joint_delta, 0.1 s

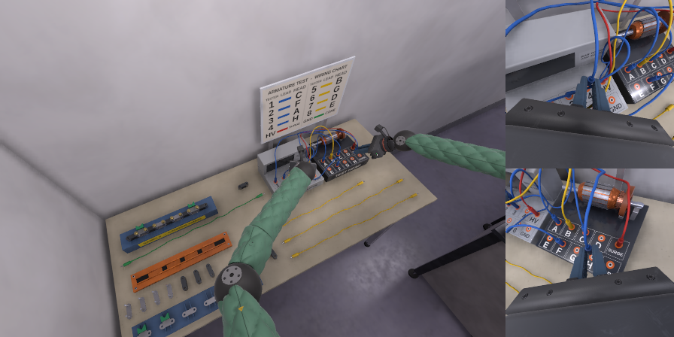R joints 42 69 -65 78 110 -27 -44, 830 -641 918, 62 34 -71, 48 -88 0, 10. L joints 64 -5 -91 56 40 -36 38, 913 -365 918, 53 -47 -71, -66 -75 0, 11. Torso joints 891. Base. Camera 439 153 1867, 50 -27 -82, -53 -85 -4

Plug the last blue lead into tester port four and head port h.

R485490503488510509480490 L490494494483493515502489 T501 B500500500
